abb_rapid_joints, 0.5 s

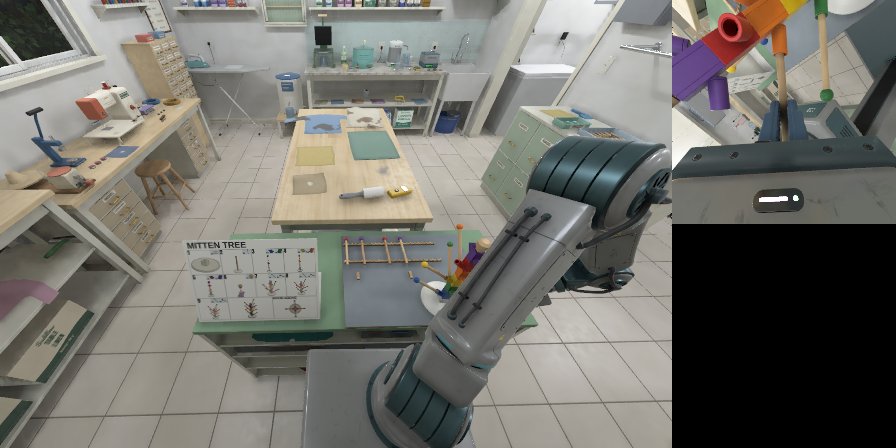R joints 39 33 -31 114 35 91 129, 285 -241 1058, 10 78 -62, -59 -46 -67, 9. Torso joints 592. Base. Camera 4 149 1604, 69 -1 -72, -1 -100 0
MoveAbsJ [39.0,33.2,-31.3,113.5,34.6,91.3,128.7], vmax, fine, tool0;
g_MoveTo 8.8;
Set_torso [591.9];
Set_base [0.0,0.0,0.0];

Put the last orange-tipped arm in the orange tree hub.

MoveAbsJ [38.8,34.6,-30.7,112.6,35.8,90.8,128.9], vmax, fine, tool0;
g_MoveTo 0.0;
